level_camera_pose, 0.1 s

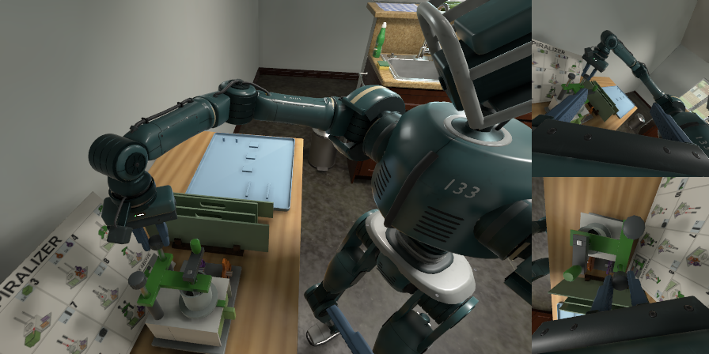R -213 457 317, 1 100 -1, -95 0 -32, 25. L 23 292 75, -40 10 91, 82 -42 40, 110. Base. Camera 715, 1 66 75, 100 -1 0
R447614329501600499405500468025 L506573269460510591582458540110 B500500500

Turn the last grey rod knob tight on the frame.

R447614329501600499400501504016
